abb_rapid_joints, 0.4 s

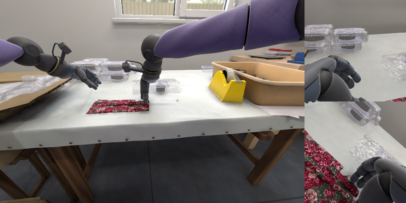R joints 90 4 -96 54 61 -59 61, 676 -19 788, -12 5 -99, 99 2 -12, 40, tips 16 12 105, 26 68 106, 7 68 106. L joints 75 33 -66 65 75 -39 44, 723 181 837, 5 -62 -78, -99 -11 3, 30, tips 16 -18 105, 26 -63 106, 7 -63 106. Torso joints 246. Head -6 27. Camera 263 -8 989, 88 -9 -47, -10 -100 0
T_ROB_R: MoveAbsJ [90.2,4.2,-96.3,54.4,60.8,-58.6,60.7], vmax, fine, tool0;
T_ROB_R: g_MoveTo 39.8;
T_ROB_R: Set_thumb [16.4,12.4,105.5];
T_ROB_R: Set_index [26.3,67.8,106.4];
T_ROB_R: Set_middle [7.2,67.8,106.4];
T_ROB_L: MoveAbsJ [74.6,32.8,-65.8,64.7,74.5,-39.3,44.0], vmax, fine, tool0;
T_ROB_L: g_MoveTo 30.1;
T_ROB_L: Set_thumb [16.2,-17.6,105.5];
T_ROB_L: Set_index [26.3,-63.3,106.2];
T_ROB_L: Set_middle [7.2,-63.3,106.2];
Set_torso [246.4];
Set_head [-5.6,27.5];

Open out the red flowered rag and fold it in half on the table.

T_ROB_R: MoveAbsJ [90.1,6.0,-97.6,59.5,59.1,-59.2,64.8], vmax, fine, tool0;
T_ROB_R: g_MoveTo 40.2;
T_ROB_R: Set_thumb [16.6,12.1,105.5];
T_ROB_R: Set_index [26.3,67.5,106.4];
T_ROB_R: Set_middle [7.2,67.5,106.4];
T_ROB_L: MoveAbsJ [74.6,32.8,-65.7,64.6,74.6,-39.3,43.9], vmax, fine, tool0;
T_ROB_L: g_MoveTo 30.3;
T_ROB_L: Set_thumb [16.4,-18.1,105.5];
T_ROB_L: Set_index [26.3,-62.9,106.2];
